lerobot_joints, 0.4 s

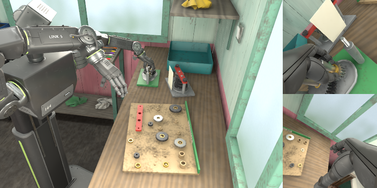R joints 153 17 -113 109 110 -69 83, 424 8 416, 0 0 -100, 100 0 0, 81, tips 13 -10 103, 18 89 104, 3 90 105, -11 90 102, -24 88 86. L joints 95 119 -114 75 115 -38 -37, 226 724 75, 0 0 -100, -94 -33 0, 19, tips 13 -23 105, 20 -55 105, 5 -55 105, -8 -36 47, -19 -35 42. Torso joints 751. Base. Camera 836 -567 883, -38 73 -57, 89 46 0
{"right_j1.pos": 152.5, "right_j2.pos": 17.4, "right_j3.pos": -113.4, "right_j4.pos": 108.8, "right_j5.pos": 109.6, "right_j6.pos": -68.9, "right_j7.pos": 82.7, "right_grip.pos": 100, "right_thumb_x.pos": 12.5, "right_thumb_y.pos": -10.4, "right_thumb_z.pos": 103.3, "right_index_x.pos": 17.8, "right_index_y.pos": 89.0, "right_index_z.pos": 104.3, "right_middle_x.pos": 3.3, "right_middle_y.pos": 89.6, "right_middle_z.pos": 105.3, "right_ring_x.pos": -10.6, "right_ring_y.pos": 89.9, "right_ring_z.pos": 102.2, "right_little_x.pos": -23.7, "right_little_y.pos": 87.8, "right_little_z.pos": 85.8, "left_j1.pos": 95.4, "left_j2.pos": 118.5, "left_j3.pos": -114.0, "left_j4.pos": 75.4, "left_j5.pos": 115.0, "left_j6.pos": -38.3, "left_j7.pos": -37.3, "left_grip.pos": 24, "left_thumb_x.pos": 12.7, "left_thumb_y.pos": -23.3, "left_thumb_z.pos": 104.5, "left_index_x.pos": 20.1, "left_index_y.pos": -55.4, "left_index_z.pos": 104.7, "left_middle_x.pos": 4.8, "left_middle_y.pos": -55.3, "left_middle_z.pos": 105.3, "left_ring_x.pos": -8.2, "left_ring_y.pos": -35.7, "left_ring_z.pos": 47.0, "left_little_x.pos": -18.7, "left_little_y.pos": -35.0, "left_little_z.pos": 42.5, "t1.pos": 751.2, "forward.pos": 0.0, "left.pos": 0.0, "turn_left.pos": 0.0}

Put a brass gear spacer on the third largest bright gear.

{"right_j1.pos": 152.5, "right_j2.pos": 17.5, "right_j3.pos": -113.4, "right_j4.pos": 108.9, "right_j5.pos": 109.6, "right_j6.pos": -68.9, "right_j7.pos": 82.7, "right_grip.pos": 100, "right_thumb_x.pos": 12.5, "right_thumb_y.pos": -10.3, "right_thumb_z.pos": 103.3, "right_index_x.pos": 17.8, "right_index_y.pos": 89.0, "right_index_z.pos": 104.3, "right_middle_x.pos": 3.3, "right_middle_y.pos": 89.6, "right_middle_z.pos": 105.3, "right_ring_x.pos": -10.6, "right_ring_y.pos": 89.9, "right_ring_z.pos": 102.2, "right_little_x.pos": -23.7, "right_little_y.pos": 87.8, "right_little_z.pos": 85.8, "left_j1.pos": 93.7, "left_j2.pos": 119.1, "left_j3.pos": -110.8, "left_j4.pos": 76.3, "left_j5.pos": 114.1, "left_j6.pos": -39.9, "left_j7.pos": -36.0, "left_grip.pos": 31, "left_thumb_x.pos": 12.9, "left_thumb_y.pos": -20.4, "left_thumb_z.pos": 104.7, "left_index_x.pos": 20.0, "left_index_y.pos": -59.1, "left_index_z.pos": 104.9, "left_middle_x.pos": 4.8, "left_middle_y.pos": -59.2, "left_middle_z.pos": 105.5, "left_ring_x.pos": -8.6, "left_ring_y.pos": -36.4, "left_ring_z.pos": 47.4, "left_little_x.pos": -18.5, "left_little_y.pos": -35.0, "left_little_z.pos": 42.4, "t1.pos": 751.3, "forward.pos": 0.1, "left.pos": 0.0, "turn_left.pos": 0.0}
